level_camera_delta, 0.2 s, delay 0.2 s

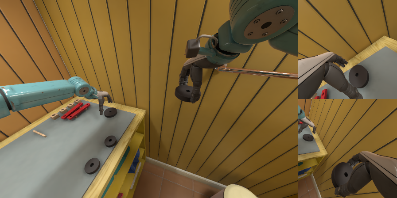R 129 173 285, -1 100 -1, -7 1 100, 72, tips 15 3 125, 21 89 126, 4 91 125. L -264 400 471, 0 100 -1, -15 -1 -99, 96, tips 15 9 124, 22 -103 125, 4 -103 126. Base. Head -8 36. Camera 479, 0 59 81, 100 0 0

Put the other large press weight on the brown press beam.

R500498499500500500485t502528498i499482499m501491499 L510511513501501500500t500499500i500500501m500500500 B500500500
